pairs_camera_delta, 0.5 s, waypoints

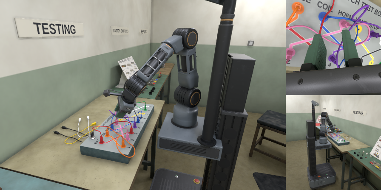R -116 87 863, -47 68 57, -21 -71 68, 29. Base. Camera 532, 2 -94 -34

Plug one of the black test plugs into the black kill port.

position x=-86 y=-3 z=+17 rotation rx=+23.3 ry=-19.0 rz=-16.0 | base forward=+0 left=+0 turn_left=+0.0
